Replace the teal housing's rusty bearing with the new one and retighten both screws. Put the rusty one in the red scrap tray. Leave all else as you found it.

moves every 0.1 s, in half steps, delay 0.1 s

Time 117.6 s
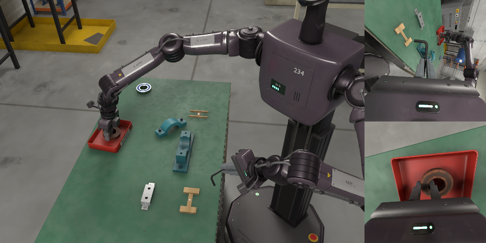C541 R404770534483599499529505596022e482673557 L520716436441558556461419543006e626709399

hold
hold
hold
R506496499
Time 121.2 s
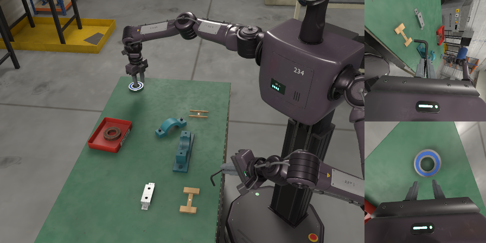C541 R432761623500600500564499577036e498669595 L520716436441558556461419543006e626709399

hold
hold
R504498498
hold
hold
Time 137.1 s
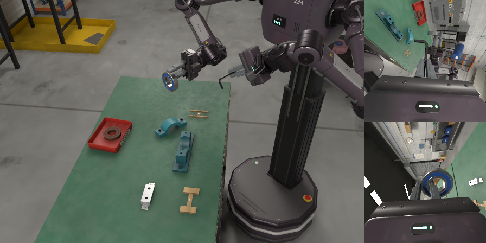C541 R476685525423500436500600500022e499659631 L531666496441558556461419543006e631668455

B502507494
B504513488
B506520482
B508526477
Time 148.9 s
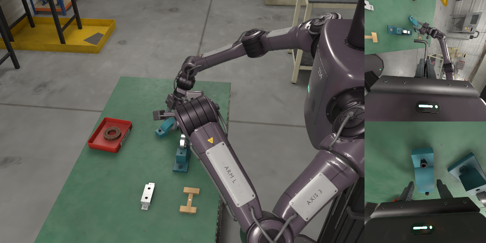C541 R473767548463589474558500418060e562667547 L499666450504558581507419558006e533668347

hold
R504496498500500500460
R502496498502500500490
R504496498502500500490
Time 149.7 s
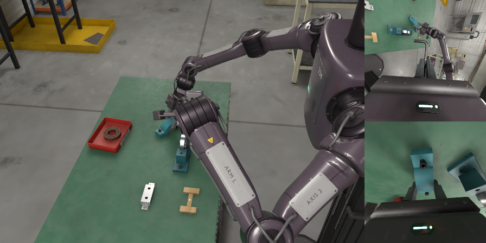C541 R473767548463589474558500418040e562667547 L499666450504558581507419558006e533668347

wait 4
R504496496
hold
hold
R504488496
R506476495
R505454491502496500500
R508434481502492500500
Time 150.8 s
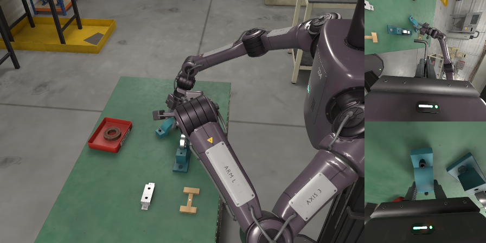C541 R473766547464590474558500418040e563666548 L498666450504558581507419558006e533668347

R513410467500484500500
R520398452500474500500
R524396438502466500500
R527400425502458500500
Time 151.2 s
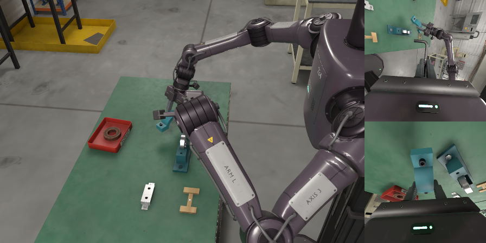C541 R475749541468590471567500426040e568659556 L499666450504558581507419558006e533668347

R528408415498454500500
R532422411498452500500e478472498
R534452413498452500500e473480490
R533484417496454500500e470494483
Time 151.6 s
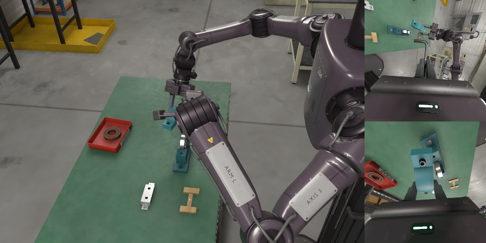C541 R482731524480591463588500453040e568652558 L499666450504558581507419558006e533668347

R528520435496462500500e472510478
R520542454496474502500e476520478
R512548475496486502500e480522480
R505542491e484518483
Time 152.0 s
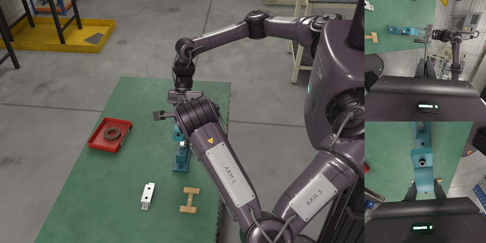C541 R487735509492590457598499480040e564653555 L499666450504558581507419558006e533668347

R504528498
R506516499500500500500
hold
R504496498
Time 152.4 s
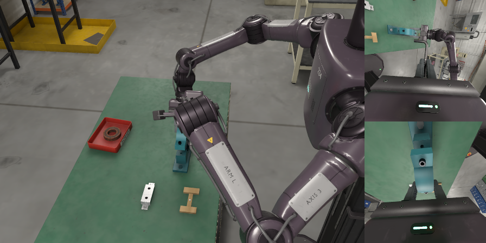C541 R488743508492589456598500482040e563656553 L499666450504558581507419558006e533668347

hold
hold
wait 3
R502494500
hold
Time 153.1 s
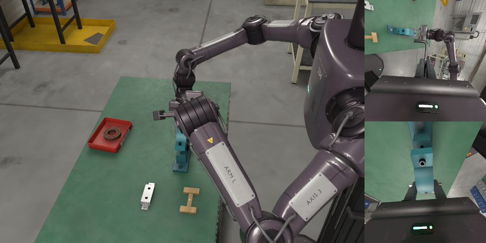C541 R488744508492589456598500482040e563657553 L499666450504558581507419558006e533668347

hold
R504492500
hold
R504494500
R504500500
R506504501
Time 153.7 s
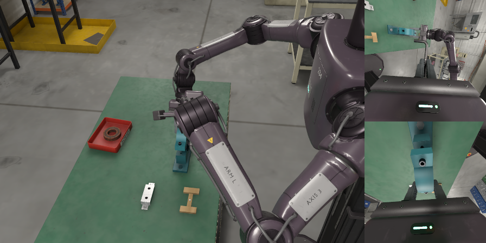C541 R488744508492589456598500482040e563657553 L499666450504558581507419558006e533668347

R506504501500498500500
R504504502
R504504498
R504504498
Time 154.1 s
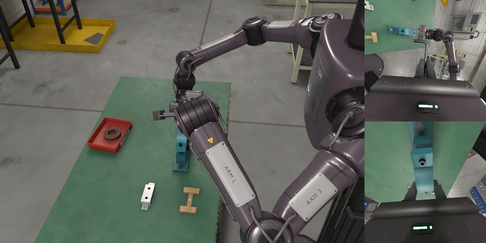C541 R488746509493589456599500483040e562657552 L499666450504558581507419558006e533668347

R502502498
R502504500
R504504500
R504504500
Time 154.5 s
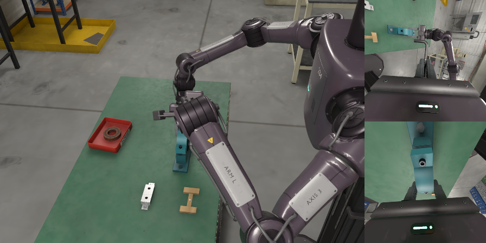C541 R488749509493589456599500483040e562658551 L499666450504558581507419558006e533668347

R504504498
R502502498
R504500500
hold
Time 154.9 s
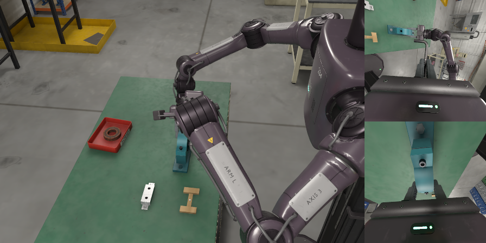C541 R488751509493589456599500483040e561660550 L499666450504558581507419558006e533668347

hold
R504500498500500500518
hold
hold
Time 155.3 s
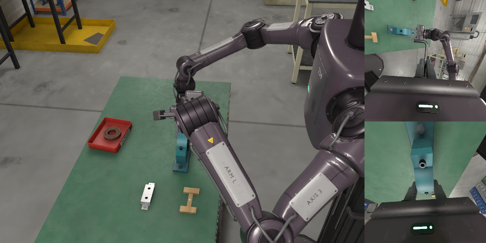C541 R488751509493589456599500483040e561660550 L499666450504558581507419558006e533668347

hold
hold
R504496502 L502510502e500496496
R504492504 L505524508e505494486
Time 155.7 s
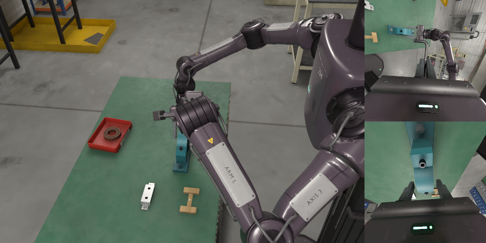C541 R488751509493589456599500483058e561660550 L499666450504558581507419558006e533668347

R504486504 L505546514e512490477
R505484506 L504568518e514488473
R505480508 L504588522e515506487
R505476506500498502500 L504602526e516530505
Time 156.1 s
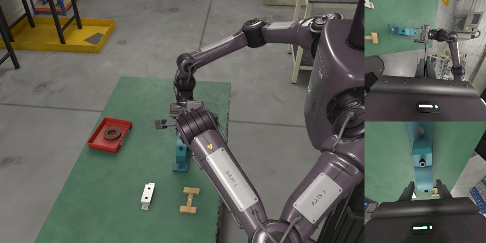C541 R488749510493589456599500483058e562659551 L499679454504558581507419558006e535666342

R502470502501492506500 L505608530500498500500
R504466500501486506500 L505610530
R505464491499480510500 L505608530
R507464483499476512460 L505606528
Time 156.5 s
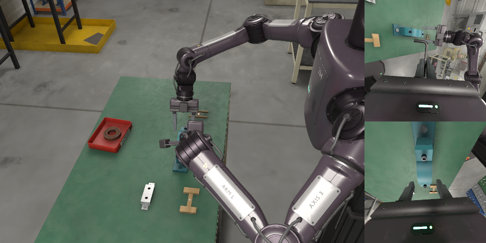C541 R489742510493589455600504491058e563656554 L499704461504558581507419558006e540674344

R504462476499470516500 L504596526500500498500
R503462468498464518500 L504584522
R503464464498460520500 L503564516500498500500
R504464457498456524500 L503542510
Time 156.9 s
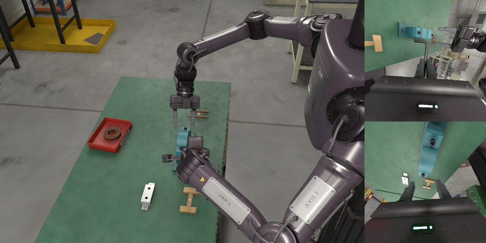C541 R489734505492588452597517516048e564653555 L500725467505558581506419558006e542682350

R504464453496454526500 L502520504
R504464455496454526500
R504464455498456526500
R502464456498456526500e485480493
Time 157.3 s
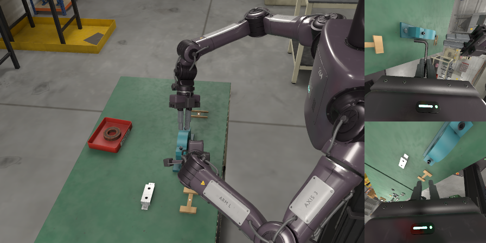C541 R489727495493585448581536547018e563650555 L500729468504558581506419558006e543684352

R504468455498458526500
R502474456498462524500
R502484458498466520500
R502492460498472518500
